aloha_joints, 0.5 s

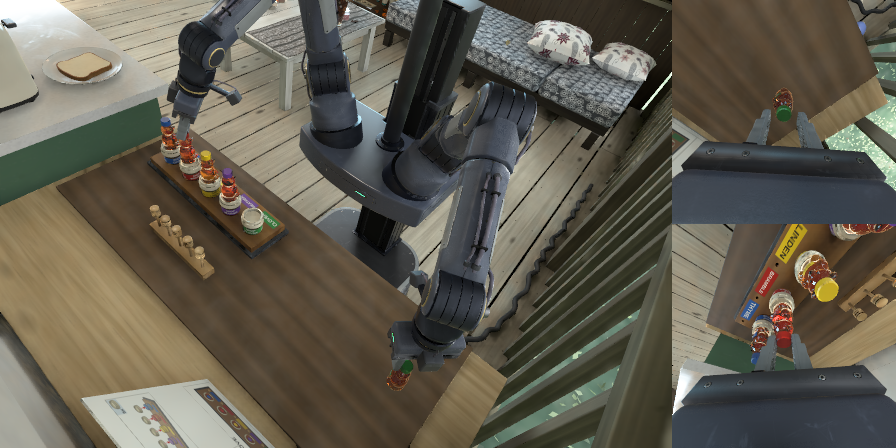R joints -41 25 -45 98 -20 53 59, 495 -266 965, 20 -23 -95, 75 66 0, 21. L joints 9 38 -22 67 -5 68 22, 533 442 894, 0 0 -100, -72 70 0, 38. Torso joints 447. Base. Camera 888 457 1577, -55 -35 -75, -66 74 13
[0.161, 0.671, -0.378, 1.167, -0.094, 1.186, 0.382, 0.34, -0.718, 0.442, -0.781, 1.708, -0.351, 0.919, 1.025, 0.19, 0.447, 0.000, 0.000, 0.000]

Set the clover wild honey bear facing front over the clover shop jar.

[0.169, 0.686, -0.376, 1.180, -0.091, 1.157, 0.382, 0.34, -0.707, 0.457, -0.778, 1.725, -0.348, 0.887, 1.029, 0.14, 0.447, 0.000, 0.000, 0.000]
